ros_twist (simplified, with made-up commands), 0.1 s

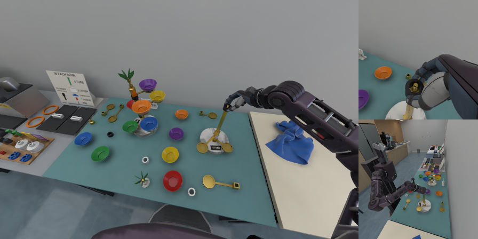R 538 -134 295, 0 51 -86, 100 0 0, 27, tips 12 19 104, 20 58 105, 5 58 105, -9 36 47, -18 35 43. Base. Head 10 49. Camera 128 10 650, 64 11 -76, 17 -99 0

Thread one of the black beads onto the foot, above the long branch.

twist: {linear: {x: -0.001, y: -0.006, z: -0.058}, angular: {x: -0.04, y: 0.00, z: 0.00}}
gripper: {position: 0.012}
thumb: {thumb_x: 0.000, thumb_y: 0.000, thumb_z: 0.000}
index: {index_x: 0.000, index_y: 0.000, index_z: 0.000}
middle: {middle_x: 0.000, middle_y: 0.000, middle_z: 0.000}
ring: {ring_x: 0.000, ring_y: 0.000, ring_z: 0.000}
little: {little_x: 0.000, little_y: 0.000, little_z: 0.000}
cmd_vel: {linear: {x: 0.000, y: 0.000}, angular: {z: 0.00}}
head: {pan: 0.00, tilt: 0.00}
